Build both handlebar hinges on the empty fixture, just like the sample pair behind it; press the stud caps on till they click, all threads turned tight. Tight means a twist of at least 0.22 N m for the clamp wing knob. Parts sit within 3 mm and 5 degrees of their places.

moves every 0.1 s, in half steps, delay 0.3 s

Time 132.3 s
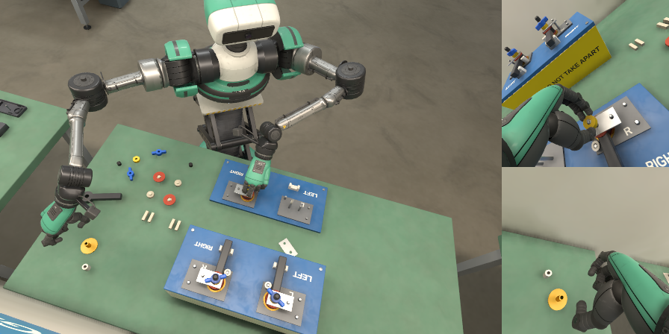C558 R384713320500600500428500430029t516516607i516578607m506543574r490540566l478539559e383671421 L514724370497600499528502596018t515470624i524436625m506438625r490457556l478458551e593659440

L500510500
L500510500
L500510500
L500510500
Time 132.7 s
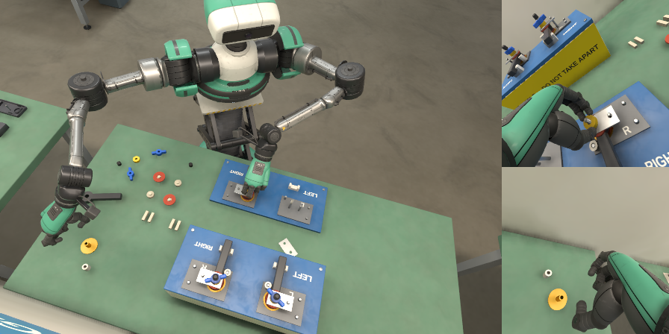C558 R384714320500600500428500430029t516516607i516578607m506543574r490540566l478539559e383671421 L514726370497600499528502596018t516470624i524436625m506439625r490457556l478458551e593660439

L500508500
L500506500
hold
hold
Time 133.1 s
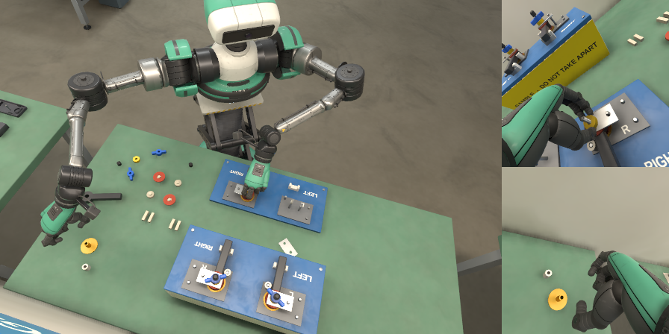C558 R384713320500600500428500430029t516516607i516578607m506543574r490540566l478539559e383671421 L514729370497600499528502596018t516470624i524436625m506439625r490457556l478458551e593661439

hold
Rt501499503i500503506m500500504
Rt502491512i501512515m499502521
Rt501482516i502522516m499522542
Rt497476511i504522508m500555543
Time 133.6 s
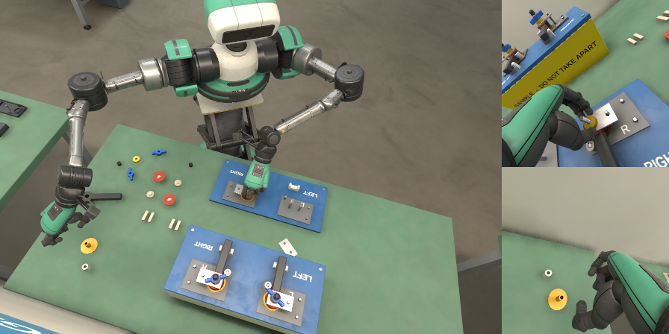C558 R384713320500600500428500430029t516516607i516578608m506543574r490540566l478539559e383671421 L514729369497600499528502596018t516470624i524436625m506439625r490457556l478458551e593661439

Rt499482504i506510502m501552526
Rt500490500i505504500m501535507
Rt500496499i503502500m501517500
hold
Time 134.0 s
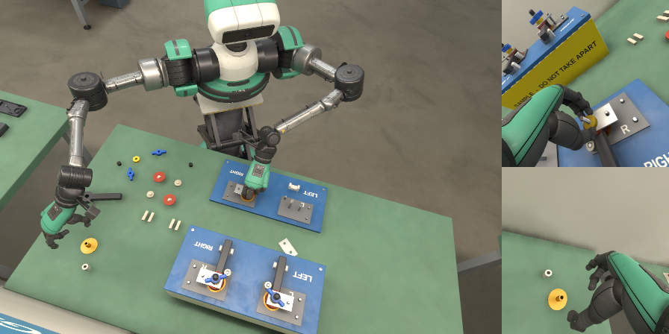C558 R384713320500600500428500430083t515494624i519603624m505581624r490540566l478539559e383671421 L514729369497600499528502596018t516470624i524436625m506439625r490457556l478458551e593661439

R500504500t499503501i501495501m500496500 Lt500493498i499504499m500503499
R502528499t500509501i500489501m500488500 L501500502t500498500i500501500m500501500
R502556499t500514502i500488501m500488500 L501498502t500501500i500499500m500499500
R499578498t500513500i500489500m500489500 L500496500t500501500i500499500m500499500
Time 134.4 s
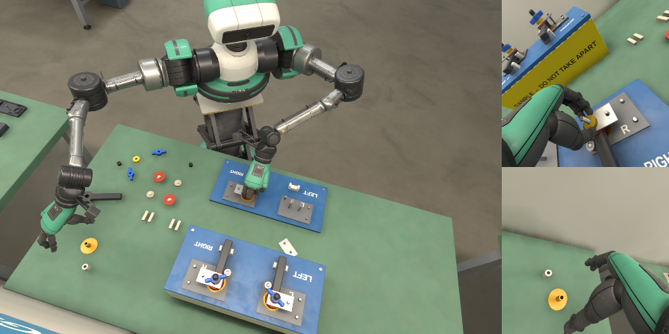C558 R384713320500600500428500430096t515488623i523606624m506606625r490540566l478539559e383671421 L514729369497600499528502596018t516470624i524436625m506439625r490457556l478458551e593661439

R499584498t500511500i500489500m500488500 L500492500t500502500i500498500m500498500
R500562500t500510500i500490500m500488500 L500476500t500503500i500498500m500498500
R501532502t500512500i500489500m500488500 L505460502t500506500i500494500m500493500r500501501l500501501
R501510502t500510500i500495500m500495500 L534452513500492500500t500506500m500492500r500500503l500501504e523474528
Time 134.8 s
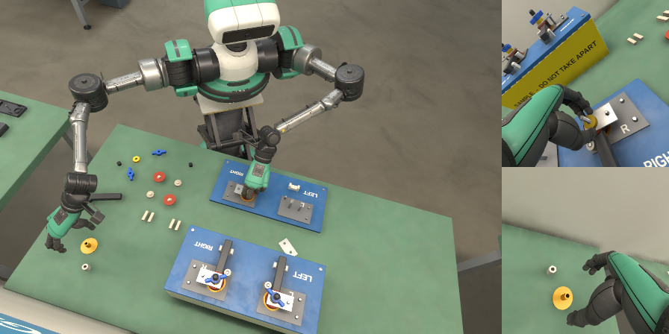C558 R384726319500600500428500430071t515503625i524590626m506590626r490540566l478539559e383673421 L514729370497600499528502596021t515472625i525435625m506437625r490457556l478458551e593661439

Rt500502500i500495500m500496500 L567452527500486500500i499496500r500501504l500501503e542472553
Rt500502500i500496500 L595464538500482500500r500503505l501501505e562484571
Ri500498500 L609474544500480500500r500503504l501501504e566494583
Rt500507499i500497499m500496499r500501498l501500499 L614486546502478499500r500502504l501501504e563506586
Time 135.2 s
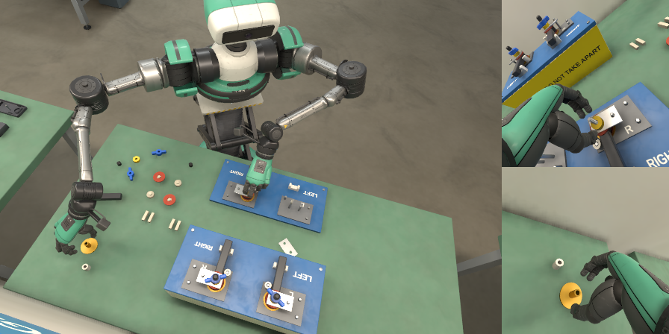C558 R384733319500600500428500430047t515516625i523579626m506578626r490540566l478539559e383674420 L519721371497600499524502597034t515478625i525429625m506429625r490457558l478459554e598656445

Rt500500499i500499500m500499500r499500500l500500501 L616486545501480497500r500500502e557508592
Rt500501500r500500501 L616490545501480497500r500500502e548514593
Rt500499500i500501500r500500501 L616492545504480499500e543520595
Rm500501500 L616488545502478499500r500499502
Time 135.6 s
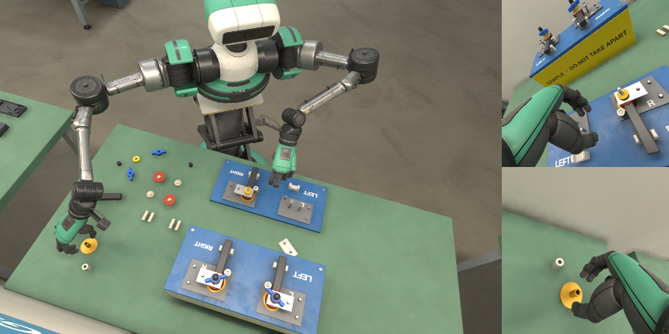C558 R384732319500600500428500430040t515519624i523575625m506574625r490540565l479539559e383674420 L541716379497600498510502599036t515479625i524428625m506428625r490461564l479461559e612656463

L616490545502478499500
L616490545501480497500
R500500500 L616488545503480497500
L616490545503480497500
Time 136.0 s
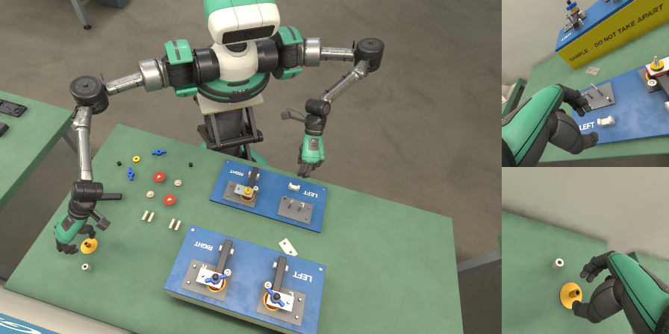C558 R384732319500600500428500430042t515518624i523575625m506575625r490540566l478539560e383674420 L565713388498600498495502600036t515479625i524428625m506428625r490460566l479461559e620662484

L616490545502478499500
L616490545502478499500
L616488545502480499500
L611488543501480497500
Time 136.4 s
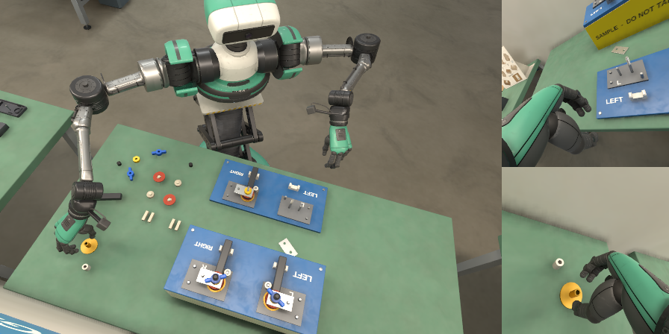C558 R384733320500600500428500430042t515518624i523575625m506575625r490540566l478539560e383674420 L589711397499600498481501598036t515479625i524428625m506428625r490460566l479461559e622671502

L604490541501480497500
L584492533502484499500
L562494524502490499500
L534496513502494499500
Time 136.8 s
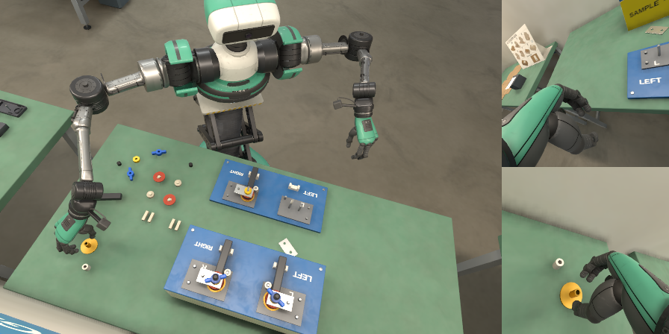C558 R384733320500600500428500430042t515518624i523575625m506575625r490540566l478539560e383674420 L613709406499600499466501594036t515479625i524428625m506428625r490460566l479461559e620677514

hold
hold
hold
hold
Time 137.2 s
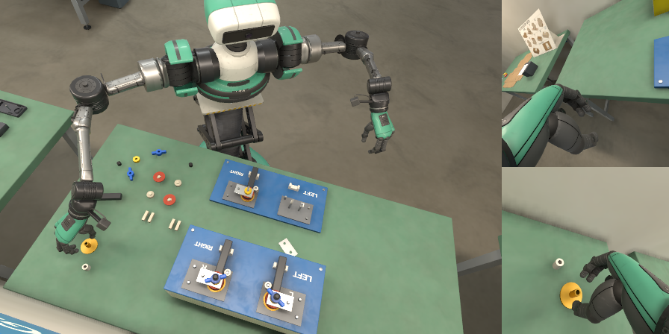C558 R384733320500600500428500430042t515518624i523575625m506575625r490540566l478539560e383674420 L624708410499600500460500592036t515479625i524428625m506428625r490460566l479461559e620678516

R501516502t500502500i500498500m500497500
R501530504t500504500i500495500m500495500
R499536504t500504500m500495500
R499532503t500504500i500495500m500495500
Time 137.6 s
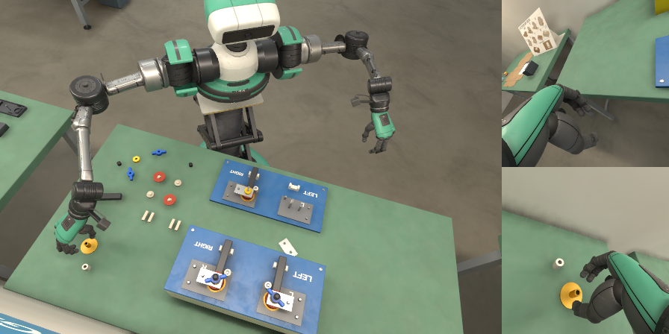C558 R384733320500600500428500430042t515518624i523575625m506575625r490540566l478539560e383674420 L624708410500600500460500592036t515479625i524428625m506428625r490460566l479461559e620678516

R501520502t500503500i500496500m500495500
Rt500503500i500495500m500495500
Rt500503500i500495500m500495500
Rt499504500i500495500m500495500
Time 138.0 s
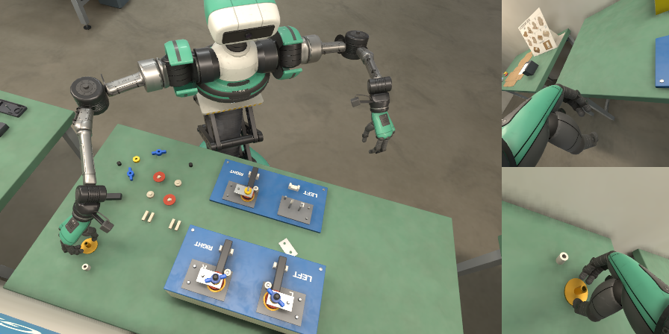C558 R384740320500600500428500430031t515523624i523569625m506569625r490540566l478539560e383675420 L624708410500600500460500592036t515479625i524428625m506428625r490460566l479461559e620678516

Rt499504500i500495500m500495500
Rt500504500i500495500m500495500
Rt500504500i500495500m500495500
Rt500504500i500495500m500495500
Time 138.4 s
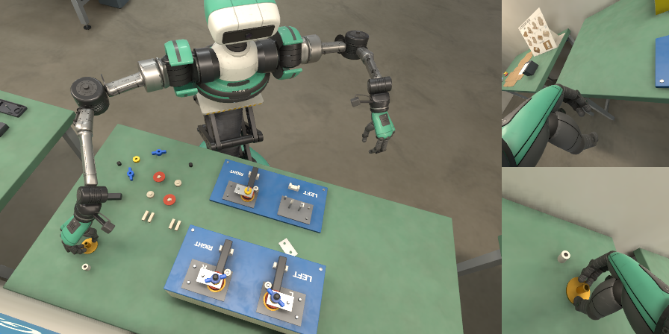C558 R384740320500600500428500430021t515527624i524563625m506562626r490540566l478539560e383675420 L624708410500600500460500592036t515479625i524428625m506428625r490460566l479461559e620678516

Rt500504500i500495500m500494500
Rt500504500i500495500m500500499
Rt500501500i500497500m500499499
Rt500504499i499498499m500496499r500500499l501500499
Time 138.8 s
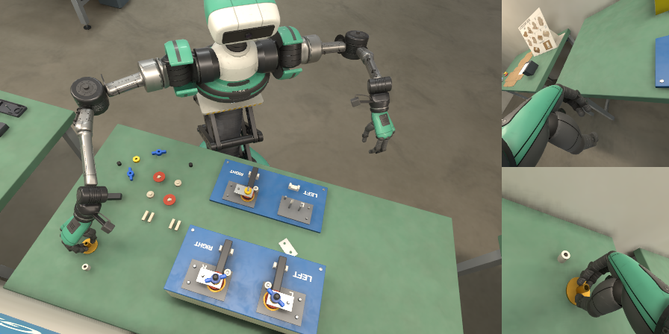C558 R384740320500600500428500430010t515532624i524557626m506556626r490540566l478539560e383675420 L624708410500600500460500592036t515479625i524428625m506428625r490460566l479461559e620678516

Rt501508497i499497498m500494498r500500497l501500497
Rt501507498m500495498
R500496500t501508498r500500497l500500497
R500486500t500507498r500500497
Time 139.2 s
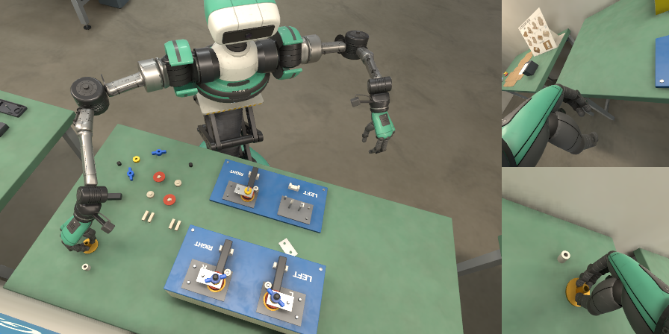C558 R384740320500600500428500430007t515533624i524555626m506555626r490540566l479539559e383675420 L624708410500600500460500592036t515479625i524428625m506428625r490460566l479461559e620678516

R500470500500498500500r500500497l501500498
R505440502500492500500r500500497l501501498
R515414505500484500500
R538400512500478500500t499507498i499496499r500501497l500500498
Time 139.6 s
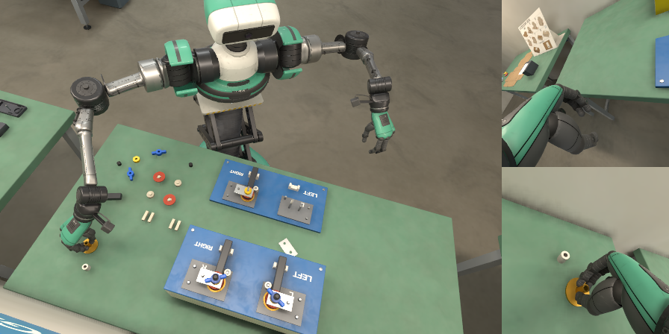C558 R384739320500600500428500430006t516534624i524555625m507554625r490540561l479540556e383675421 L624708410500600500460500592036t515479625i524428625m506428625r490460566l479461559e620678516

R566404517500476500500t500508498m499495498l500500498
R593426522500476500500t500510497i499495498l500500498
R611452526502476499500r499501499l500501498
R621474529502474499500r499501499
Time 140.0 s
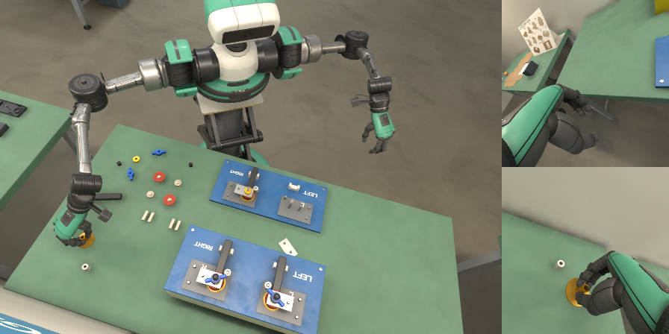C558 R389721322500600500437500422006t516534624i524555625m506554625r490541558l479540553e381674424 L624708410500600500460500592036t515479625i524428625m506428625r490460566l479461559e620678516

R623486530502474499500t499509497l500501499
R624492532502476499500r500501499e513482478
R626492531500476500500e520476474 Le499496503
R626490531500476500500e528474471
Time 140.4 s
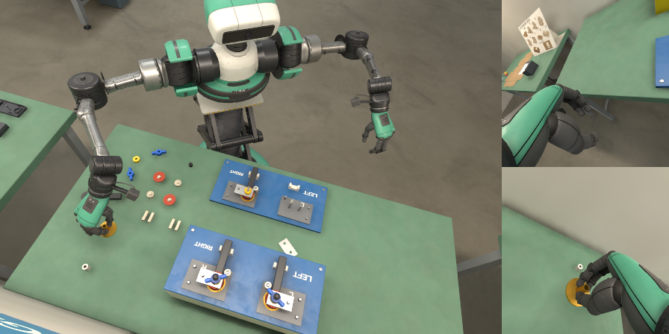C558 R413712327500600500452500412005t516535624i524555625m506554625r490542557l478541551e382673422 L624708410500600500460500592036t515479625i524428625m506428625r490460566l479461559e620678516

R623492530502474499500
R623490528502474499500
R623490530501474497500
R624490532501476497500
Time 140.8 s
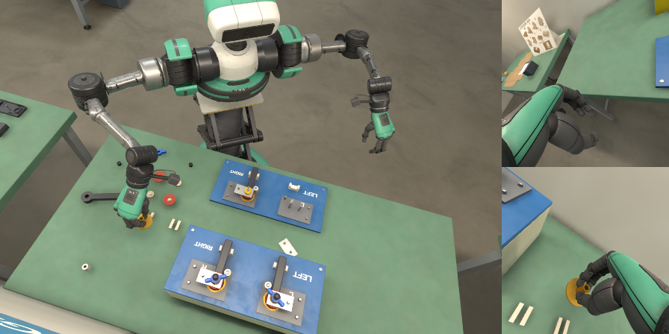C558 R439710333499600500468500405004t515535624i524554625m506554626r490542556l478542551e387668416 L624708410500600500460500592036t515479625i524428625m506428625r490460566l479461559e620678516

R623488530500476500500e553468458
R623490530500476500500e561468457
R623490530500474500500e564470460
R623492530501474497500e571472462
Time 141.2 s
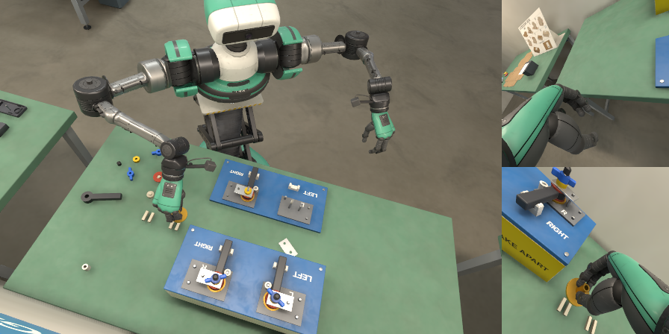C558 R465708339500600501486501401004t515535624i524554625m506554626r490542556l478542551e397662407 L624708410500600500460500592036t515479625i524428625m506428625r490460566l479461559e620678516

R623488530499474498500e576474464
R623488530499476498500
R624490532500476500500
R623490530500476500500
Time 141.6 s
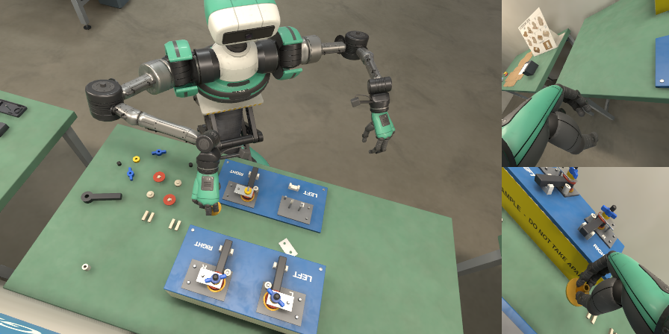C558 R491707344500600501504501400004t515535624i524554625m506554626r490542556l478542551e411656398 L624708410500600500460500592036t515479625i524428625m506428625r490460566l479461559e620678516

R623490530500474500500
R623490530501474497500
R623494530501476497500
R619508529499476498500e595498498
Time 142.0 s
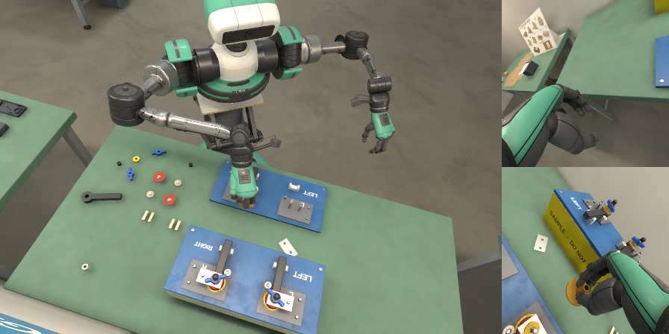C558 R517705350499600501522501402004t515535624i524554625m506554626r490542556l478542551e430653392 L624708410500600500460500592036t515479625i524428625m506428625r490460566l479461559e620678516

R612524528499476498500e589508500
R581546520499478498500
R548560510499482498500t498509497m500495497r500501500
R518552502
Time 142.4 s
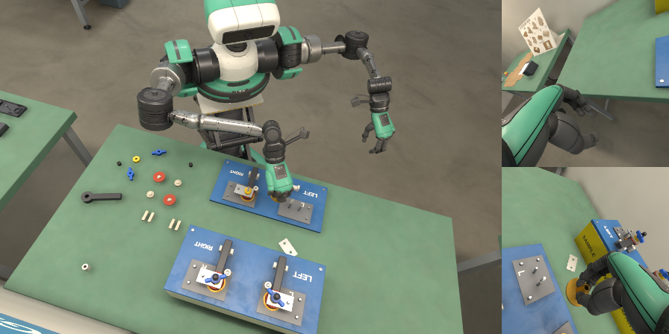C558 R543705356499600502539502408004t515535624i524554625m506554626r490542556l478542551e451654391 L624708410500600500460500592036t515479625i524428625m506428625r490460566l479461559e620678516

R504530499
R499510498
R498502501
hold
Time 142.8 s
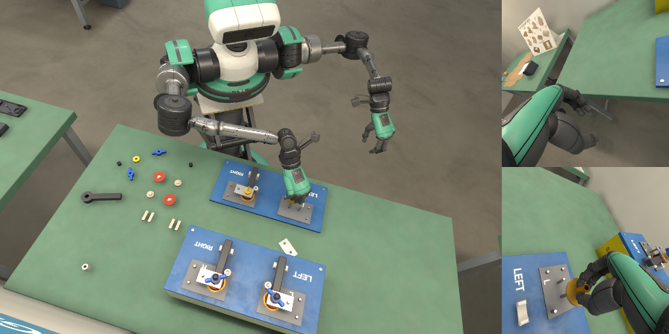C558 R553716358499600502548502412004t515535624i524554625m506554625r490543556l478542551e456659390 L624708410500600500460500592036t515479625i524428625m506428625r490460566l479461559e620678516

hold
hold
hold
hold
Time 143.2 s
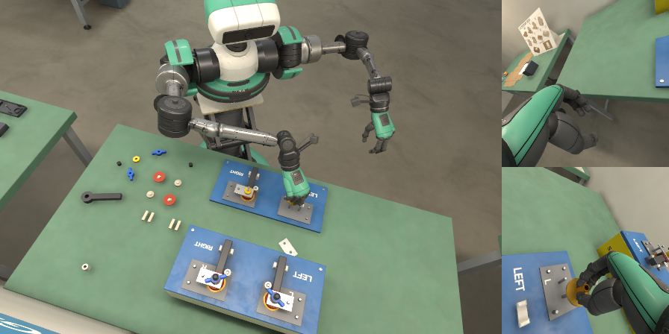C558 R552717358500600502548501412004t515535624i524554625m506554625r490543556l478542551e455659390 L624708410500600500460500592036t515479625i524428625m506428625r490460566l479461559e620678516

R498500501
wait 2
R500498500
hold
R499498503496498499500
R499500504488498496500
R499502504488500496500
R499504504492500496500
R501504502497500499500
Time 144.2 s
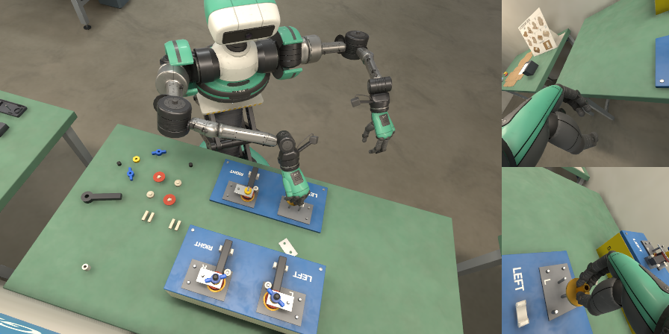C558 R552717358500600499549499413004t515535624i524554625m506554625r490543556l478542551e454659390 L624708410500600500460500592036t515479625i524428625m506428625r490460566l479461559e620678516

R500504500
R500504500
R498504501
R498506501
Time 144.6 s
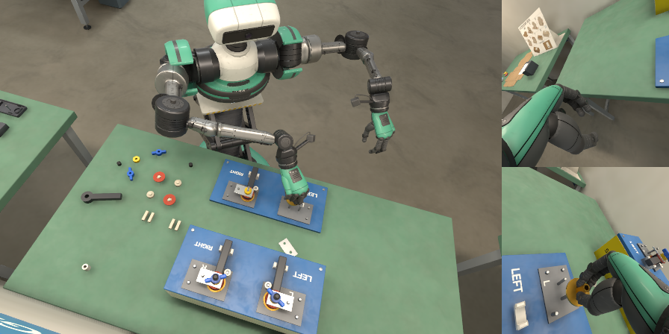C558 R552718359502600495549494413004t515535624i524554625m506554625r490543556l478542551e454659390 L624708410500600500460500592036t515479625i524428625m506428625r490460566l479461559e620678516

R500506500
R500504500
hold
hold
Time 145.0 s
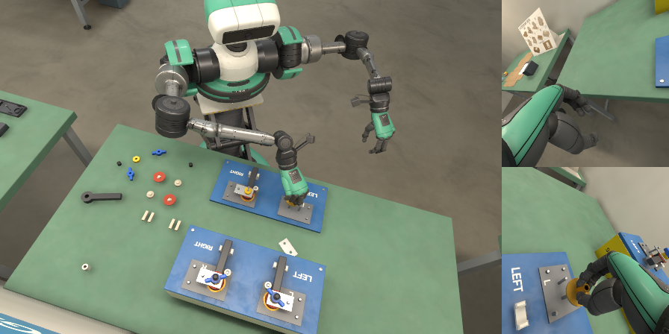C558 R552719359502600495549494413004t515535624i524554625m506554625r490543556l478542551e454659390 L624708410500600500460500592036t515479625i524428625m506428625r490460566l479461559e620678516

R500512500
R500526500
R500538500
R500544500
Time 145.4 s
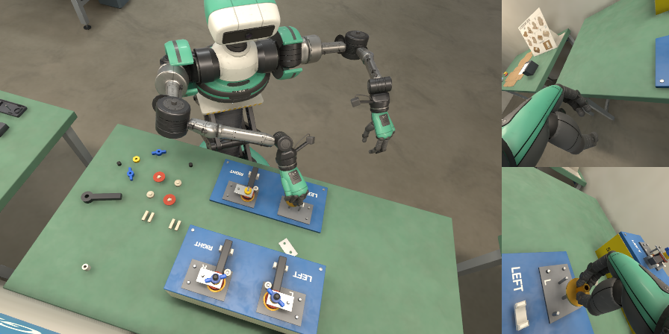C558 R552720359502600495549494413004t515535624i524554625m506554625r490543556l478542551e454660390 L624708410500600500460500592036t515479625i524428625m506428625r490460566l479461559e620678516

R500546500t500509497
R498546501
R498536501
R499528503
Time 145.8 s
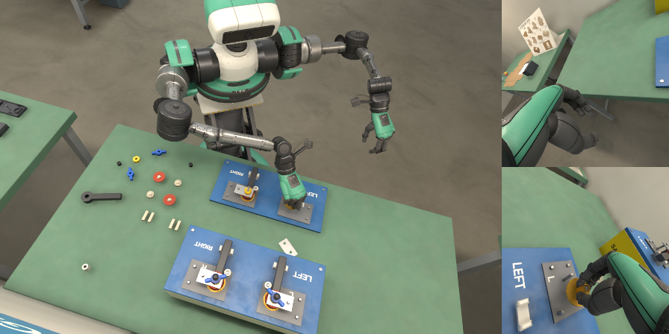C558 R552728359502600495549495413004t515535624i524554625m506554625r490543556l478542551e455664389 L624708410500600500460500592036t515479625i524428625m506428625r490460566l479461559e620678516

R500514500
R500504500
hold
hold
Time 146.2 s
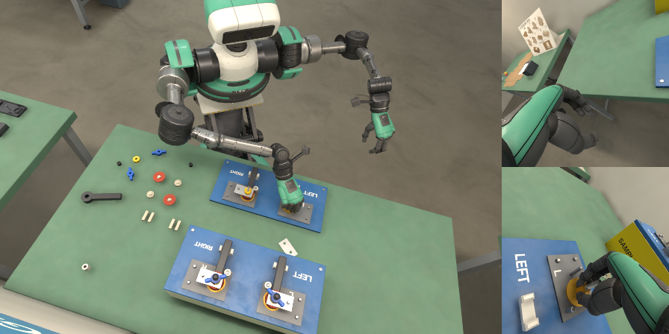C558 R552736359502600495549494413004t515535624i524554625m506554625r490543556l478542551e456667388 L624708410500600500460500592036t515479625i524428625m506428625r490460566l479461559e620678516

Rt500504499i499498499m500497499
R500496500t500499500i500499500m500499500
R500494500i500501500m500501500
R500490500t500499500i500502500m500502500
R498480501t500499500i500503500m500503500
R498466501t500498500i500503500m500503500
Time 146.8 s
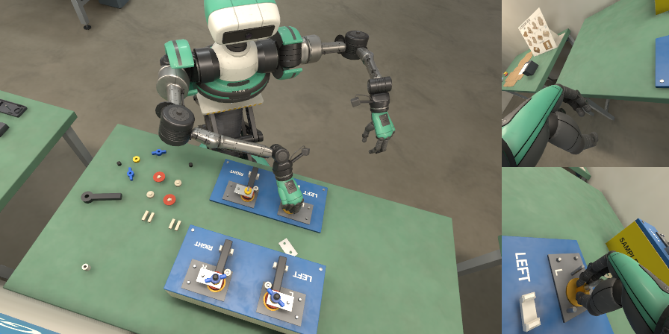C558 R552736359502600495549494413007t515533624i524555625m506555626r490543556l478542551e456667388 L624708410500600500460500592036t515479625i524428625m506428625r490460566l479461559e620678516

R500448500t500492500i500510500m500511500r500498503l500499503
R496432501500504500500t500486500i500515500m500516499r500497504
R474420503500518500500t500483500i500518500m500518499r500498507l501498506
R446418503501534502500t500482500i500518500m500518500
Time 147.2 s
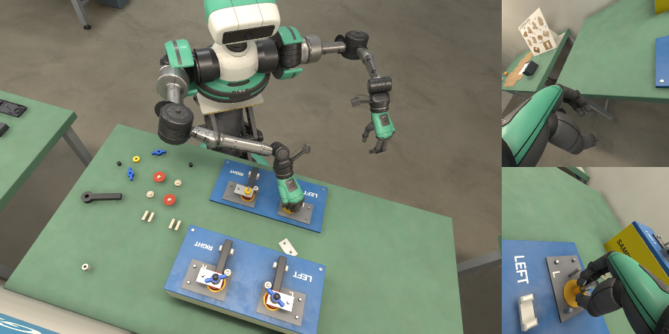C558 R552730359502600495549494413012t515531624i524559625m506559626r490543556l478542551e455664389 L624708410500600500460500592036t515479625i524428625m506428625r490460566l479461559e620678516

R413440501503544501500t500482500i500518500m500517500r500500504l500500503
R391468503503546501500t500489500r500500502l500500502e434468507
R379492501503546501500t500496500r500500502l500500502e424480506
R377504502503544501500e424488508
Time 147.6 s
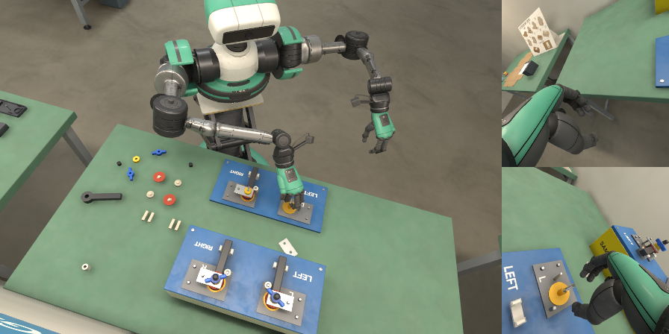C558 R545715359501600494534494406056t515511624i524581625m506582625r490540564l479539557e448656390 L624708410500600500460500592036t515479625i524428625m506428625r490460566l479461559e620678516

R378514504503544501500
R380508503503546501500
R377510502503546501500
R375510502503546501500
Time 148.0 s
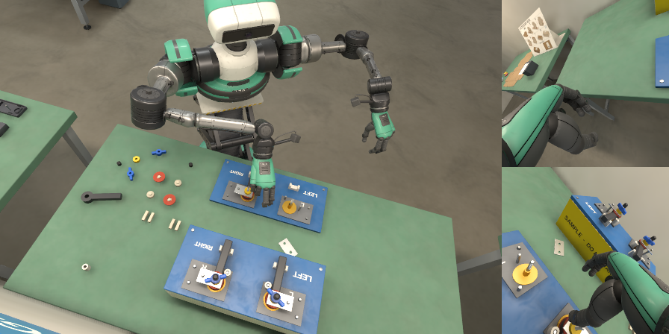C558 R520713360500600496502496400071t515503624i524590625m506590625r490540566l478539559e432653392 L624708410500600500460500592036t515479625i524428625m506428625r490460566l479461559e620678516

R376512504503546501500
R377510502503546501500
R377510502502546499500
R378510504502546499500e427516539
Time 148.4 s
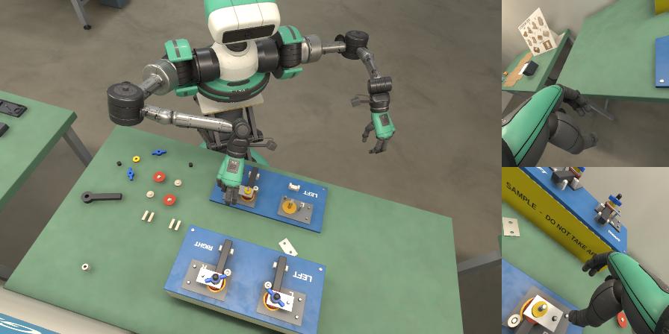C558 R495715361499600497470497405071t515504624i524590625m506590625r490540566l478539559e416655396 L624708410500600500460500592036t515479625i524428625m506428625r490460566l479461559e620678516

R378512504503546501500
R378516504503546501500
R382530502502546499500
R393546503502544499500
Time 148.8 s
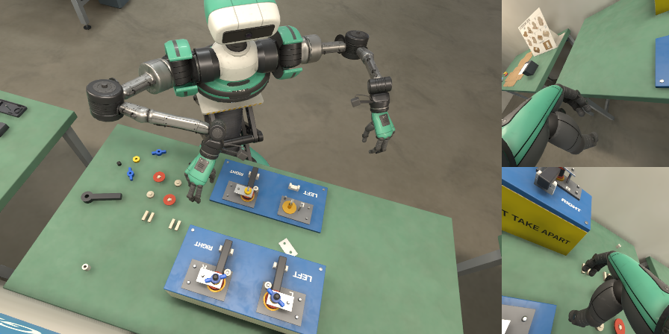C558 R470717362500600498441498419071t515504624i524590625m506590625r490540566l478539559e400659404 L624708410500600500460500592036t515479625i524428625m506428625r490460566l479461559e620678516

R422562502503538501500
R456568501503532501500
R481552500500520500500
R496530499
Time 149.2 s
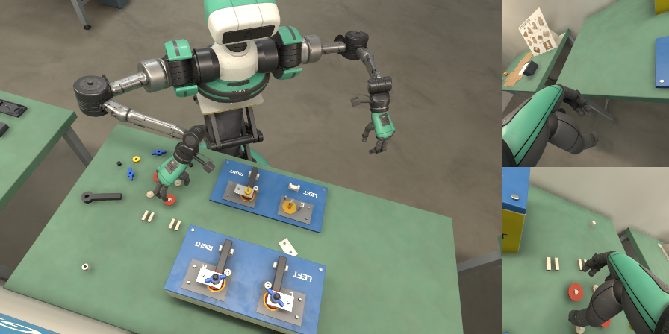C558 R447724363500600500419500441071t515504624i524590625m506590625r490540566l478539559e390667413 L624708410500600500460500592036t515479625i524428625m506428625r490460566l479461559e620678516

R500512500
hold
hold
hold
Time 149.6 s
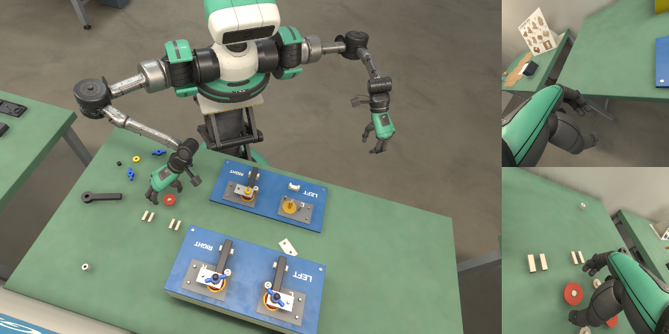C558 R443733363500600500413500451071t515504624i524590625m506590625r490540566l478539559e390669412 L624708410500600500460500592036t515479625i524428625m506428625r490460566l479461559e620678516

R498516501t500504500i500496500m500497500
R499530503t500506500i500494500m500495500
R499536503t500506500i500494500m500495500
R500530500t500505500i500494500m500495500e506500494
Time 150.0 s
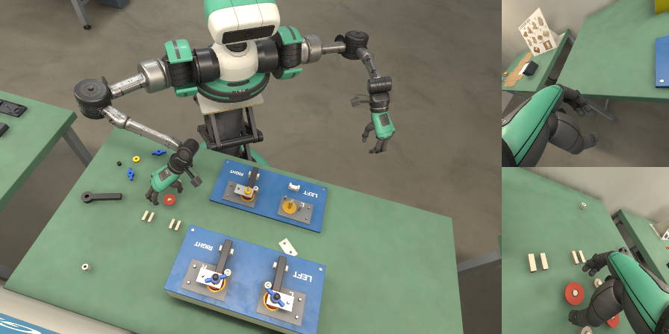C558 R443734363500600500413500451070t515504624i524589625m506589625r490540566l478539559e390670412 L624708410500600500460500592036t515479625i524428625m506428625r490460566l479461559e620678516

R500518500t500505500i500495500m500495500
Rt500504500i500495500m500495500
Rt500504500i500495500m500495500
Rt500504500i500495500m500496500
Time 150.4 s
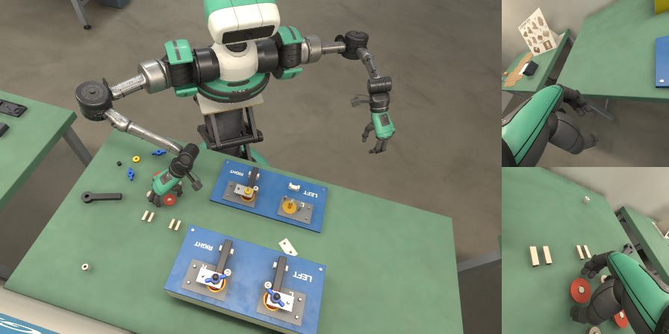C558 R443741363500600500413500451055t515512624i524581625m506582625r490540566l478539559e391670411 L624708410500600500460500592036t515479625i524428625m506428625r490460566l479461559e620678516

R500500500t500504500i500495500m500496500
Rt500504500i500495500m500496500
Rt500504500i500495500m500496500
Rt500504500i500495500m501496500
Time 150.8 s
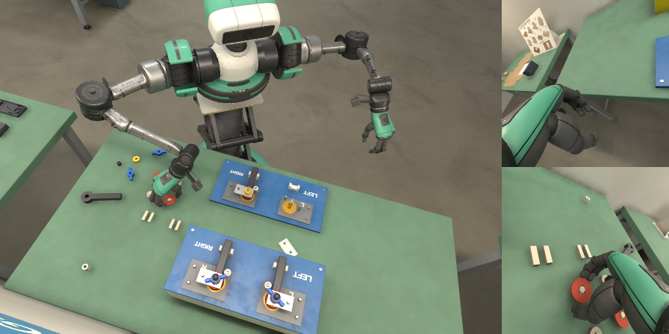C558 R443741363500600500413500451044t515516624i524575625m506577625r490540566l478539559e391670411 L624708410500600500460500592036t515479625i524428625m506428625r490460566l479461559e620678516

Rt500499500i500501500m501496500
Rm500499500
Rt501505500i499497500
Rt501511498i499494499m500498499r500500497l501500498
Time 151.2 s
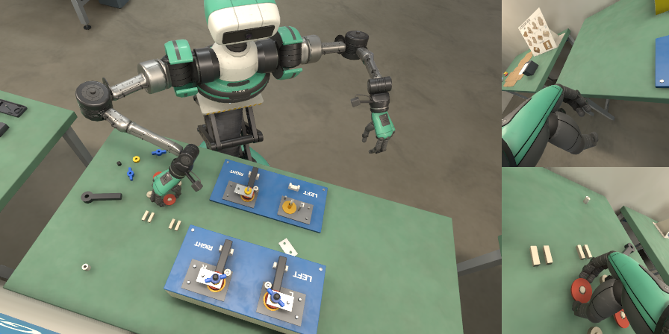C558 R443741363500600500413500451039t515518624i524572626m507572625r490540566l478539559e391670411 L624708410500600500460500592036t515479625i524428625m506428625r490460566l479461559e620678516

Rt501508499i499495499
Rt500505499i500496499r500500497l501500497
R500498500t500507499i500495499m500497499r500500497
R500484500r500500497l500500498
